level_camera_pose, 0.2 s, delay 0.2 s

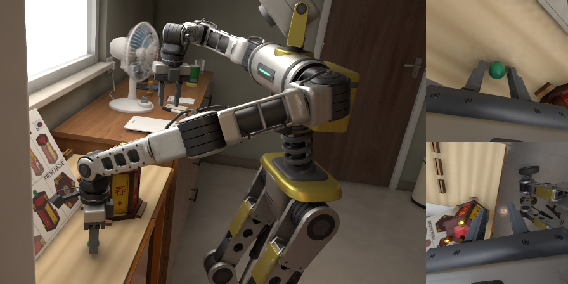R -98 350 1245, 0 100 0, 95 0 31, 38. L -222 617 849, 0 100 0, -28 0 96, 41. Base. Camera 1373, 4 35 94, 99 -12 0
R475588561500600500595500531038 L445654462500600500472500596041 B500500500

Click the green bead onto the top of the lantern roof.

L445654462500600500471500596001
